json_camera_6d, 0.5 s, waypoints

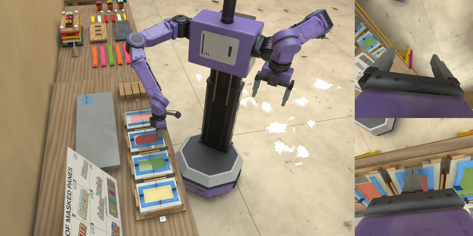R -86 83 1433, -2 73 68, 23 67 -71, 0. L 326 -75 1021, -2 73 68, 89 33 -32, 94. Base. Camera 1054, 2 -73 -68
{"right": {"position": [-0.086, 0.083, 1.433], "rotation": [0.974, -0.141, 0.179, 0.227, 0.666, -0.711], "gripper": 0.000}, "left": {"position": [0.326, -0.075, 1.021], "rotation": [0.460, -0.595, 0.660, 0.888, 0.328, -0.323], "gripper": 0.094}, "base": [0.000, 0.000, 0.000]}

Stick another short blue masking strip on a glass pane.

{"right": {"position": [-0.086, 0.086, 1.436], "rotation": [0.972, -0.141, 0.190, 0.235, 0.661, -0.713], "gripper": 0.013}, "left": {"position": [0.326, -0.075, 1.021], "rotation": [0.459, -0.595, 0.660, 0.888, 0.328, -0.322], "gripper": 0.094}, "base": [0.000, 0.000, 0.000]}
